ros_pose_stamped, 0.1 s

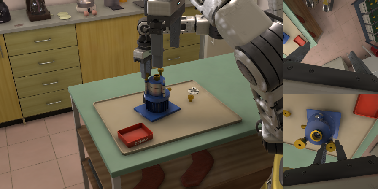R 583 -292 189, 0 0 -100, 23 97 0, 26. L 321 245 530, 0 0 -100, 0 100 0, 110. Base. Camera 110 899 804, 34 -81 -49, -93 -37 -3
right_pose: {position: {x: 0.5835, y: -0.2916, z: 0.1892}, orientation: {x: -0.114, y: -0.993, z: -0.002, w: 0.002}}
right_gripper: {position: 0.0256}
left_pose: {position: {x: 0.3207, y: 0.2449, z: 0.5295}, orientation: {x: 0.000, y: -1.000, z: 0.001, w: 0.000}}
left_gripper: {position: 0.1100}
base: {forward: 0.0000, left: 0.0000, turn_left: 0.000}

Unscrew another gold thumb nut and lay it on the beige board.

right_pose: {position: {x: 0.5842, y: -0.2936, z: 0.1891}, orientation: {x: 0.067, y: -0.998, z: 0.000, w: 0.001}}
right_gripper: {position: 0.0099}
left_pose: {position: {x: 0.3207, y: 0.2445, z: 0.5297}, orientation: {x: 0.000, y: -1.000, z: 0.000, w: 0.000}}
base: {forward: 0.0001, left: -0.0001, turn_left: 0.000}
